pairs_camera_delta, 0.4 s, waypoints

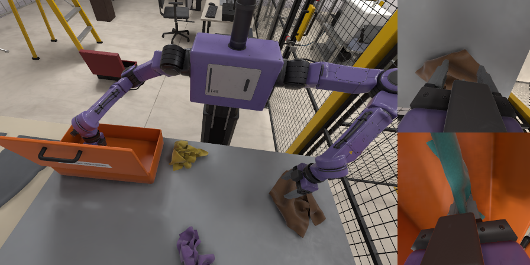R -466 120 863, -6 77 64, -7 64 -77, 19. L 362 222 745, -30 56 77, 14 -77 62, 70. Base. Camera 1657, 4 -62 -78

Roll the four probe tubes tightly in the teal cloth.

R: position x=-2 y=+12 z=-4 rotation rx=-3.4 ry=-0.5 rz=+0.3 grip=-9 | L: position x=+1 y=+1 z=+0 rotation rx=-0.2 ry=-0.2 rz=+0.2 | base forward=+0 left=+0 turn_left=-0.1
